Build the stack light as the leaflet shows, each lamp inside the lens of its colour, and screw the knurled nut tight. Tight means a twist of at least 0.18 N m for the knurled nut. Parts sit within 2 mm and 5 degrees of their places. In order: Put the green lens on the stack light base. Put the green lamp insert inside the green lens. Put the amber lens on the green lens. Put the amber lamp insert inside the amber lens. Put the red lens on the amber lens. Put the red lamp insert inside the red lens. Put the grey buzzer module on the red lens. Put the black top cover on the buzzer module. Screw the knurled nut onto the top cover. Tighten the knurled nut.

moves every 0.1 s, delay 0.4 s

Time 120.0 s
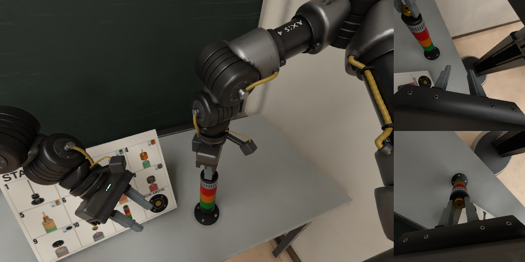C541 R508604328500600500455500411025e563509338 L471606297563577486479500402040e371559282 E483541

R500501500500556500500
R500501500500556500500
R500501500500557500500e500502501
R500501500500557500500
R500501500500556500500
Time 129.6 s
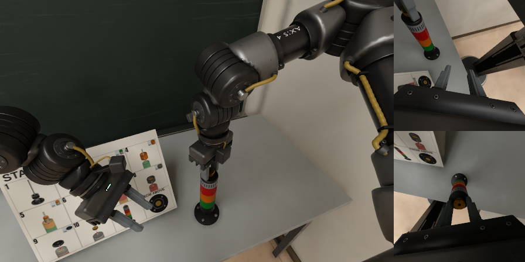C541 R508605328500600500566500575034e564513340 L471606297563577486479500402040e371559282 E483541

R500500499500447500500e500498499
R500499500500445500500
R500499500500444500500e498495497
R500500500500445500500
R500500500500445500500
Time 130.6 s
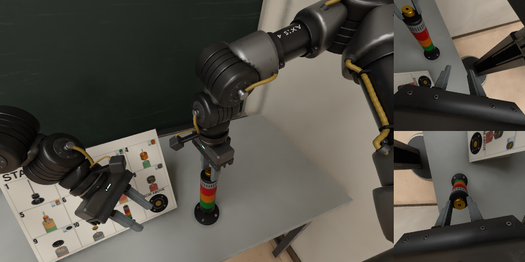C541 R508605328500600500431500573034e564512339 L471606297563577486479500402040e371559282 E483541

R500500500500445500500e499497499
R500500500500445500500
R500500500500445500500
R500500499500445500500e500497498
R500500500500445500500
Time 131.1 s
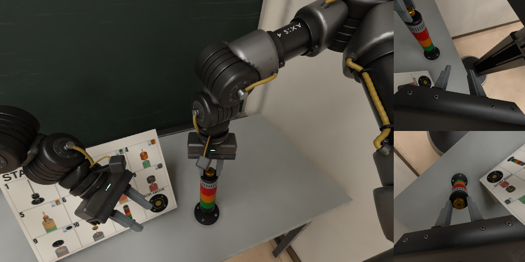C541 R508605328500600500402500482034e563510338 L471606297563577486479500402040e371559282 E483541

R501499500500445500500
R501499500500444500500
R500500500500444500500e500497499
R500500500500444500500
R500499500500444500500
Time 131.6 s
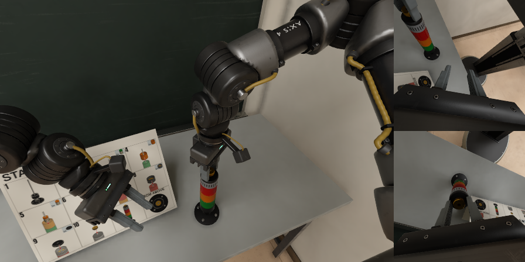C541 R508605328500600500460500408034e563509338 L471605297563577486479500402040e371559282 E483541

R500499500500444500500e500497498
R500500500500445500500
R500500500500445500500
R500500500500445500500e499497499
R500500500500445500500
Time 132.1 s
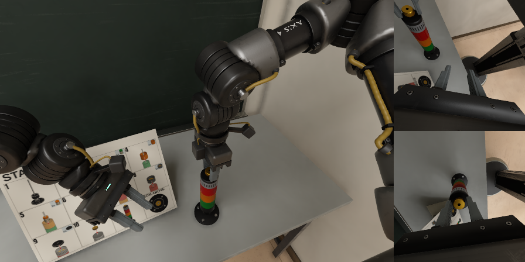C541 R508605328500600500556500417034e563508337 L471606297563577486479500402040e371559282 E483541

R500500499500449500500
R500500499499466500500
hold
R500500500500498500500
R500500500501500500466
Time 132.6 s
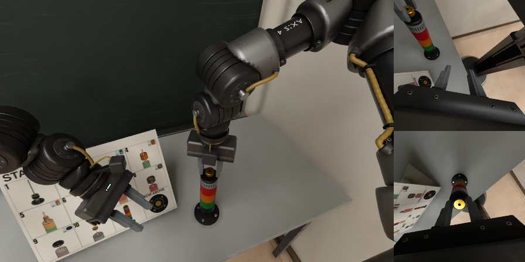C541 R508605328500600500600500499034e563507337 L471606297563577486479500402040e371559282 E483541

hold
hold
hold
hold
hold
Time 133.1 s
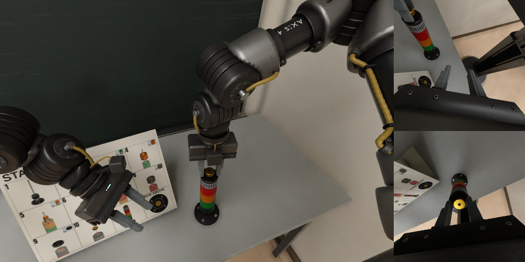C541 R508605328500600501599500511031e563507337 L471606297563577486479500402040e371559282 E483541

R500500500499504500500
R500500500499522500500e500499499
R500500500500542500500
R500500500500553500500
R500500500500555500500
R500500500500556500500e501501501
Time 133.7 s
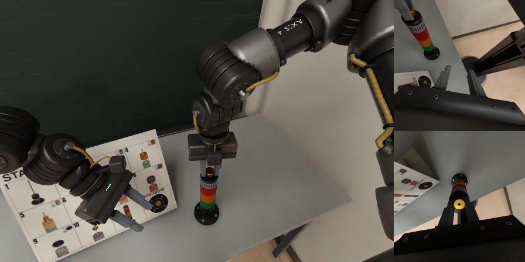C541 R508605328500600500600500506025e563507337 L471606297563577486479500402040e371559282 E483541

R500500500500556500500
R500500500500555500500
R500500500500556500500e500501500
R500500500500556500500
R500500500500556500500
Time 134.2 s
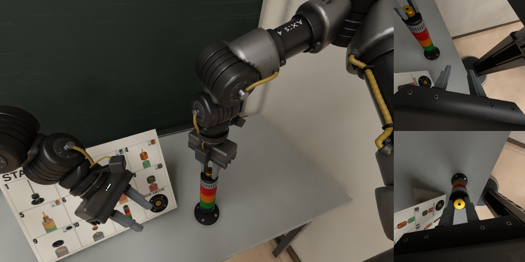C541 R508605328500600500564500423025e563508337 L471606297563577486479500402040e371559282 E483541

R500500499500556500500e500501501
R500500499500555500500
R500500499500555500500
R500500499500556500500
R500500499500556500500e500501501
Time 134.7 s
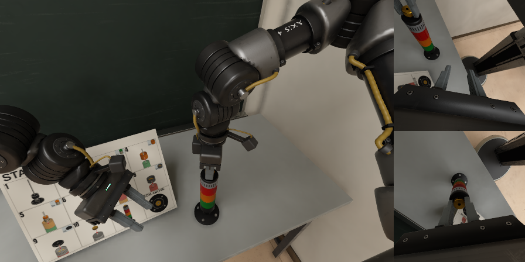C541 R508605328500600500470500405025e563509338 L471605297563577486479500402040e371558282 E483541

R500500499500555500500
R500500499500555500500
R500500499500556500500e501502501
R500500499500556500500
R500500499500556500500e500500500
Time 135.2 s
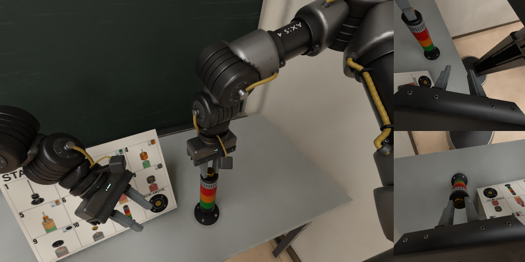C541 R508605328500600500404500472025e563510338 L471606297563577486479500402040e371559281 E483541

R500500499500556500500
R500500499500555500500
R500500499500555500500
R500500499500556501500e501501500
R500500499500556501500
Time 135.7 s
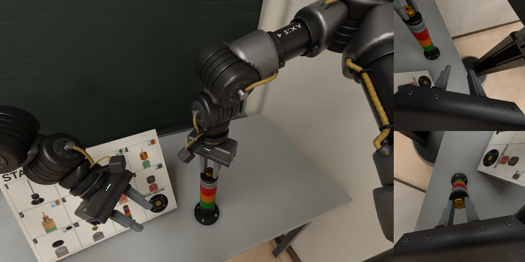C541 R508605328500600500424500565025e563511339 L471606297563577486479500402040e371559281 E483541

R500500499500555500500
R500500499500555500500
R500500500500552500500e499501500
R500500500500534500500
hold
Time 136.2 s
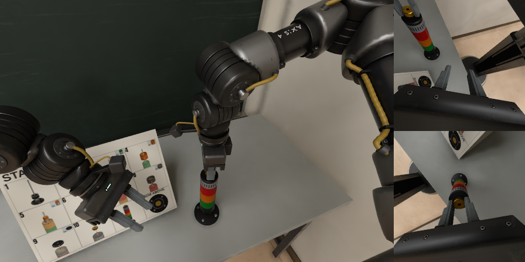C541 R508605328500600500513500599025e564512339 L471606297563577486479500402040e371559282 E483541

hold
R500500500500500500500
hold
R500500500500500500510
R500500500500500500509
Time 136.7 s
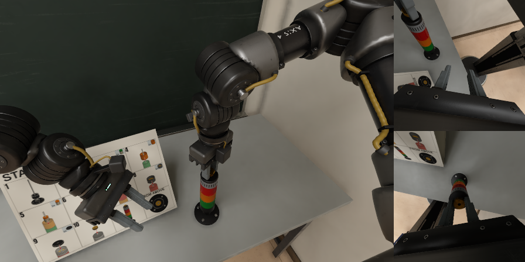C541 R508605328500600500566500575025e564512339 L471606297563577486479500402040e371559282 E483541

hold
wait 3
R500500499500488500500
R500500500500467500500
R500500500500452500500e499498499
R500500500500446500500
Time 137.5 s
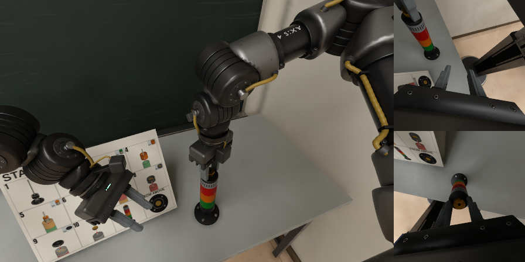C541 R508605328500600500566500575034e564513339 L471606297563577486479500402040e371559282 E483541

R500500500500444500500
R500500500500444500500e498497498
R500500500500445500500
R500500499500444500500
R500500499500445500500
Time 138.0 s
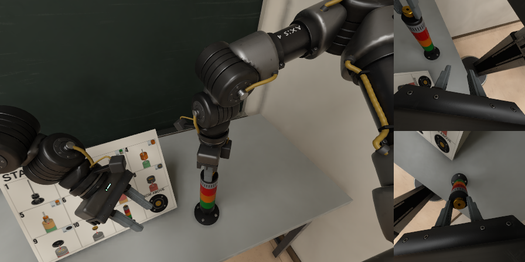C541 R508605328500600500504500600034e564512339 L471606297563577486479500402040e371559282 E483541

R500500500500445500500e499496498
R500500500500444500500
R500499500501445500500
R500499500500444500500
R500500500500445500500e499497499
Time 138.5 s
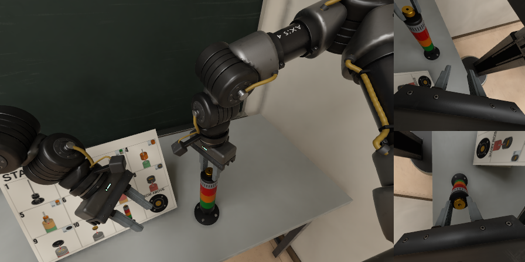C541 R508605328500600500418500558034e564511339 L471606297563577486479500402040e371559282 E483541

R500500500500445500500
R500500500500444500500
R500500500500444500500e501498499
R500500500500445500500
R500500500500445500500
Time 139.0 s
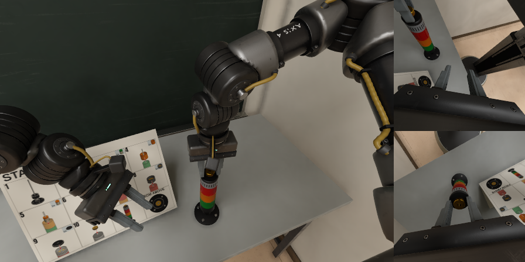C541 R508606328500600500407500464034e563510338 L471606297563577486479500402040e371559281 E483541

R500500500500445500500e499496498
R500500500500444500500
R500499500500445500500
R500499499500444500500
R500500500500445500500e500497499
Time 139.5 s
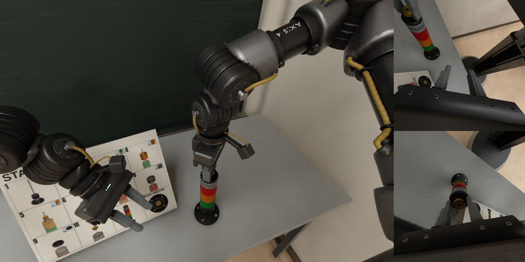C541 R508605328500600500489500401034e563509338 L471606297563577486479500402040e371559282 E483541

R500500500500445500500
R500500500500444500500
R501500500500444500500e500498498
R501500500500444500500
R500500500500457500500
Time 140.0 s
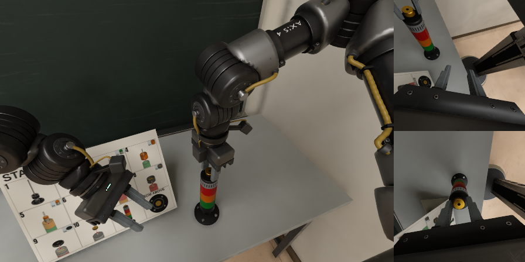C541 R508606328500600500570500429034e562508337 L471606297563577486479500402040e371559281 E483541

R500500499500478500500
hold
hold
R500500500500500500466
hold
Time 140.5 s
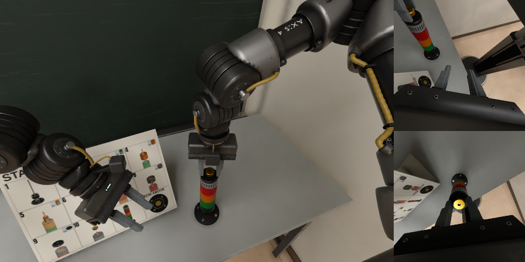C541 R508605328500600500600500508034e563507337 L471606297563577486479500402040e371559282 E483541

hold
hold
hold
hold
R500500500500512500500
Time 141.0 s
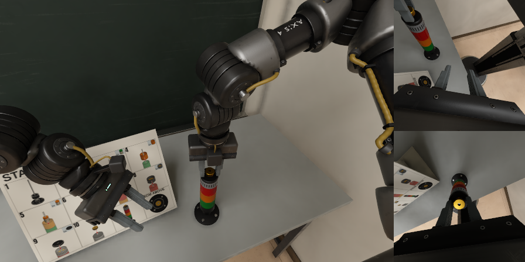C541 R508605328500600500599500510025e563507337 L471606297563577486479500402040e371559282 E483541

R500500500500533500500
R500500500500549500500e499500500
R500500500500555500500
R500500500500555500500
R500500500500555500500e501501501
R500500500500556500500
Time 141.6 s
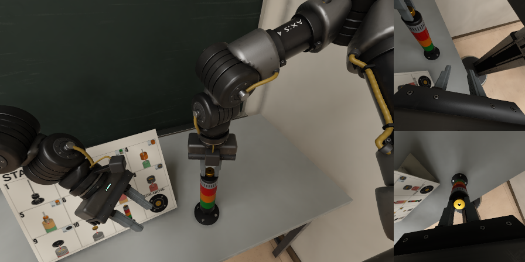C541 R508605328500600500598500480025e563508337 L471606297563577486479500402040e371559282 E483541

R501500500500556500500
R501500500500555500500e502501501
R501500500500555500500
R501500500500556500500
R501500499500556500500e501501501
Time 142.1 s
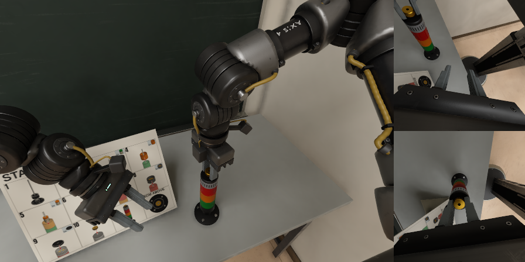C541 R508605328500600500538500407025e563509338 L471606297563577486479500402040e371559282 E483541

R501500499500556500500
R501500499500555500500
R500500499500555500500
R500500499500555500500e499500500
R500500499500555500500
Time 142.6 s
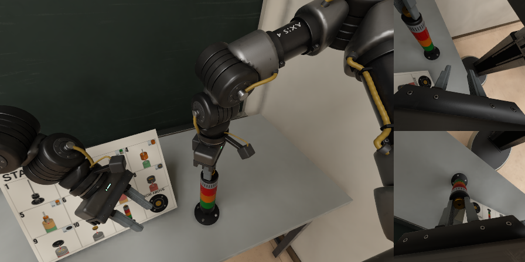C541 R508606328500600500443500418025e563510338 L471606297563577486479500402040e371559281 E483541

R500500499500556500500
R500500499500556500500
R500500499500556500500e500502501
R500500499500556500500
R500500499500555500500e501500500
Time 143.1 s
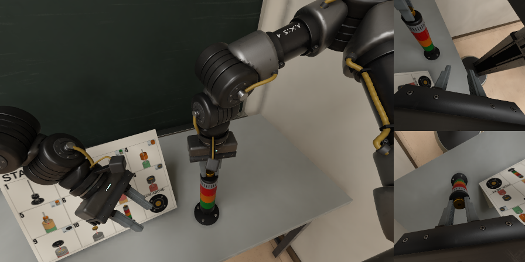C541 R508606328500600500401500512024e564511339 L471606297563577486479500402040e371559281 E483541

R500500499500555501500
R500500499500555501500
R500500499500556500500e501501501
R500500499500556500500
R500500499500556500500
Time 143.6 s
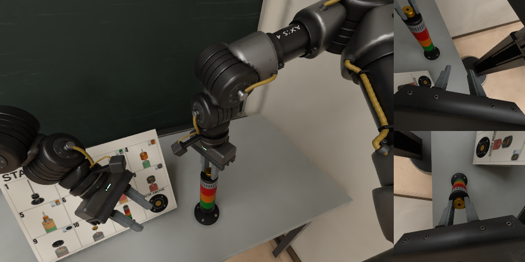C541 R508605328500600500447500585024e564512339 L471606297563577486479500402040e371559281 E483541

R500500500500555500500e502502502
R500500500500543500500
R500500500500523500500
hold
hold
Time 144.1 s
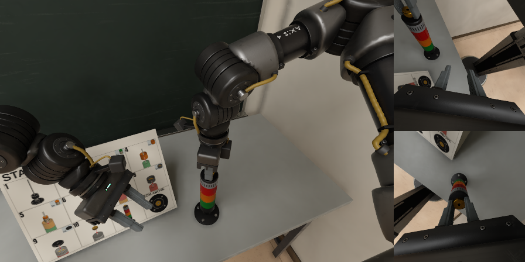C541 R508605328500600500542500591024e564513340 L471605297563577486479500402040e371558281 E483541

hold
R500500500500500500510
hold
hold
hold
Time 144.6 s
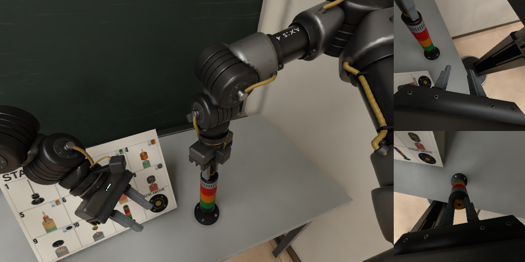C541 R508606328500600500567500574024e564513340 L471606297563577486479500402040e371559282 E483541

R500500499500488500500
R500500499500467500500e500497499
R500500500500451500500
R500499500500446500500
R500500500500445500500e500497499
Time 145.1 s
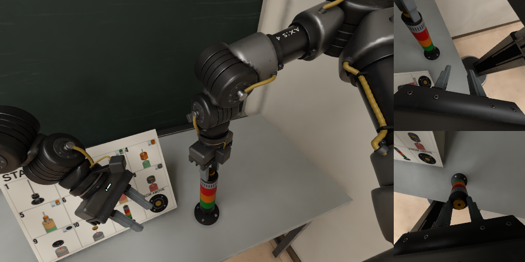C541 R508606328500600500563500578034e564513340 L471606297563577486479500402040e371559282 E483541

R500500500500444500500
R500500500500444500500
R500500500500445500500e500498498
R500500500500445500500
R500499500500444500500
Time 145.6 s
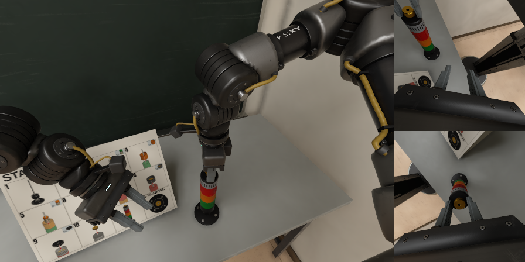C541 R508606328500600500474500597034e564512339 L471606297563577486479500402040e371559282 E483541

R500499500500444500500e499497499
R500500500500445500500
R500500500500445500500
R500500500500445500500e499497498
R500499500500444500500
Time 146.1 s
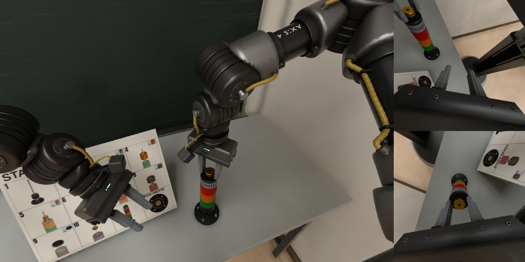C541 R508606328500600500402500522034e564511339 L471606297563577486479500402040e371559282 E483541

R500499499500445500500
R500500499500445500500
R500500500500444500500e500497499
R500500500500444500500
R500500500500445500500
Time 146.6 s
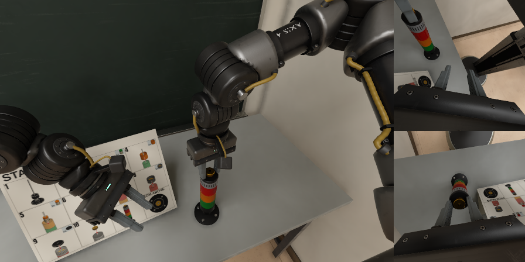C541 R508605328500600500421500438034e563510338 L471606297563577486479500402040e371559282 E483541

R500500500500445500500e501497499
R500499500500444500500
R500499500500444500500
R500500500500445500500e501497499
R500500500500444500500
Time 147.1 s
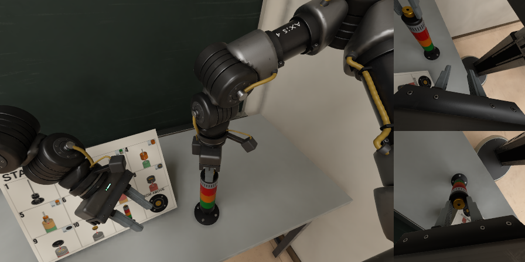C541 R508605328500600500509500400034e563509338 L471606297563577486479500402040e371559282 E483541

R500500500500444500500
R500500500500445500500e500497499
R501500500500445500500
R501499500500456500500
R500500499499477500500
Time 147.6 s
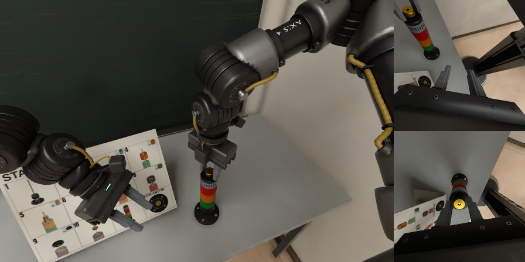C541 R508605328500600501588500453034e563508337 L471606297563577486479500402040e371559282 E483541

hold
R500500500
R500500500500500500466
hold
hold
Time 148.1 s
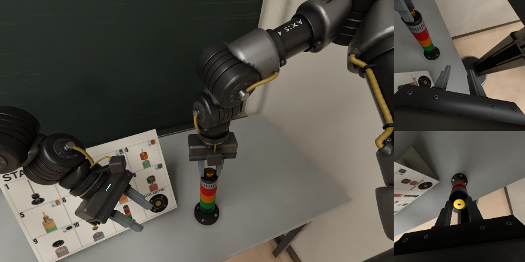C541 R508605328500600500599500511034e563507337 L471606297563577486479500402040e371559282 E483541

hold
R500500500500513500500
R500500500500534500500e499499499
R500500500500551500500
R500500500500557500500
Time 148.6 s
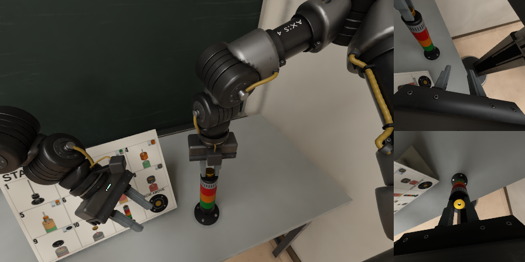C541 R508606328500600500599500511025e563507337 L471606297563577486479500402040e371559282 E483541

R500500500500557500500
R500500500500557500500e499501500
R500500500500557500500
R500500500500557500500
R500500500500558500500
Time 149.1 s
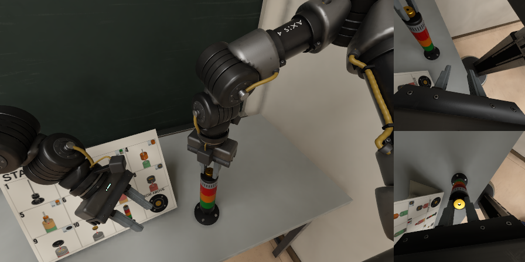C541 R508605328500600500576500435025e563508337 L471606297563577486479500402040e371559282 E483541

R501500500500558500500e499500500
R501500499500557500500
R501500499500558500500
R500500499500558500500
R500500499500558500500e500501501
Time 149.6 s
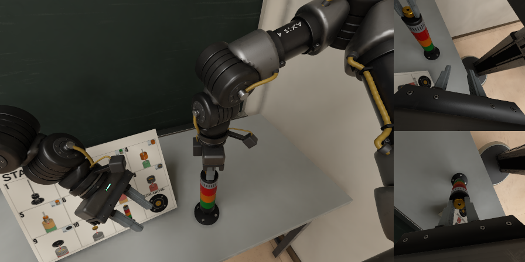C541 R508606328500600500474500403025e563509338 L471606297563577486479500402040e371559281 E483541

R500500499500558500500
R500500499500557500500
R500500499500557500500e501501501
R500500499500557500500
R500500499500558500500
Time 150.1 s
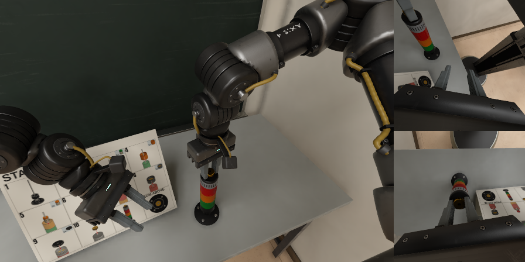C541 R508606328500600501407500463025e563510338 L471606297563577486479500402040e371559281 E483541

R500500499500558501500e502502501
R500500499500558501500
R500500499500557501500
R500500499500558500500e501502501
R500500499500558500500
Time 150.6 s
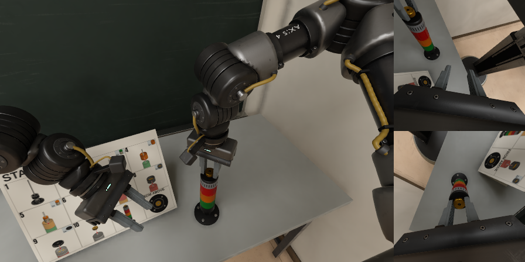C541 R508606328500600500420500560025e563511339 L471606297563577486479500402040e371559281 E483541

R500500499500546500500
R500500499500524500500
hold
hold
hold
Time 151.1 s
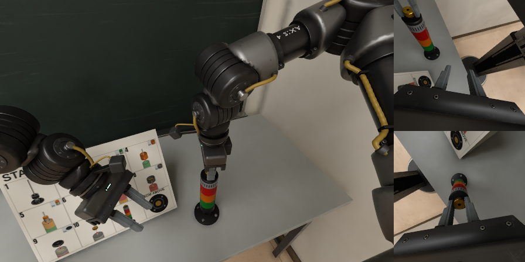C541 R508606328500600501503499600025e564512339 L471606297563577486479500402040e371559281 E483541

R500500499499510500500
R500500499499517500500e501498499
R501500499500514500500
hold
hold
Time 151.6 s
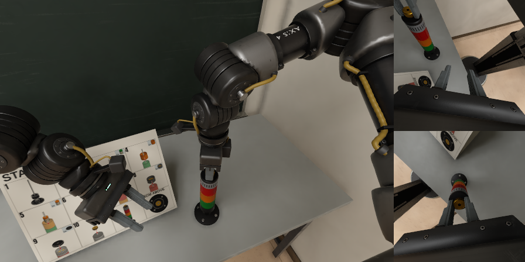C541 R508606328500600500513500599025e564513340 L471606297563577486479500402040e371559281 E483541

hold
R500500499500500500519
hold
hold
hold
hold
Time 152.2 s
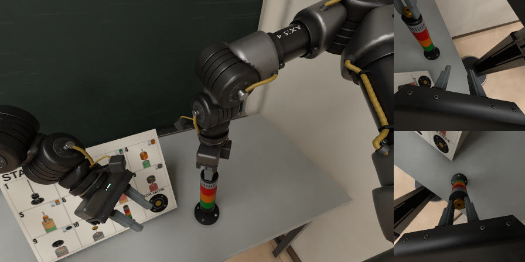C541 R508605328500600500525500597025e564512339 L471605297563577486479500402040e371558281 E483541

hold
R500495500500500500504
R500485500
R500472500500500500507
R501462500
R501460500500500500504
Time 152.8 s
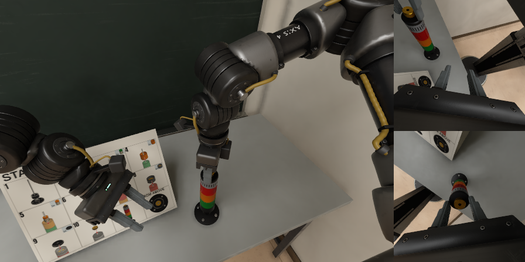C541 R508605328500600500525500597048e564512339 L471605297563577486479500402040e371558281 E483541

R500465500
R500474500
R500483500
R500491500 L500500500
hold
